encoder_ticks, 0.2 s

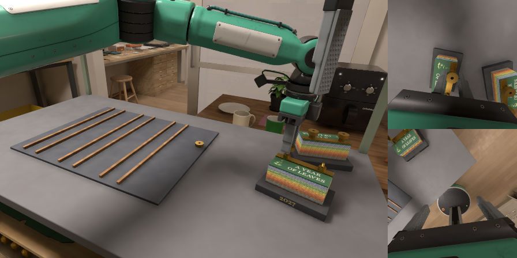R joints 118 27 -90 102 -63 97 -103, 498 -60 334, 0 0 -100, 0 -100 0, 110. L joints 102 24 -111 68 106 -80 152, 730 172 117, -1 0 -100, 93 37 -1, 25. Torso joints 619. Base. Camera 269 -131 387, 48 76 -43, 86 -51 4
3396,2354,1020,3212,1336,3147,875,110,3207,2322,789,2824,3257,1141,3781,25,619,0,0,2048

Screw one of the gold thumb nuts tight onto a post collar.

3396,2354,1020,3213,1336,3147,876,110,3203,2323,789,2825,3254,1145,3781,15,619,0,0,2048
